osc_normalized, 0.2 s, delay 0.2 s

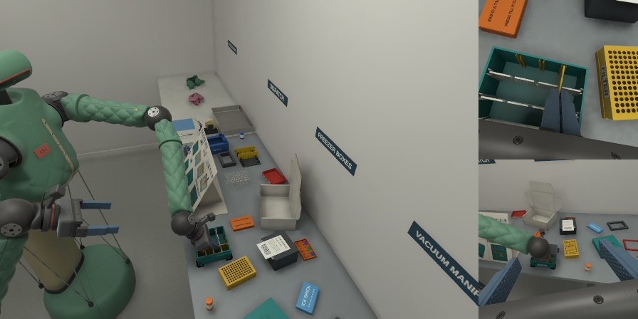R 666 -470 456, 77 47 -43, 57 -81 13, 110. L 908 -242 56, 52 20 -83, 35 -94 -1, 1. Base. Camera 1062 -986 1042, -6 81 -59, 100 7 0

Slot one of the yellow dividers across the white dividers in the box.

[0.000, 0.000, 0.000, 0.000, 0.000, 0.000, -1.00, 0.000, 0.000, 0.000, 0.000, 0.000, 0.000, 0.99, 0.000, 0.000, 0.000]
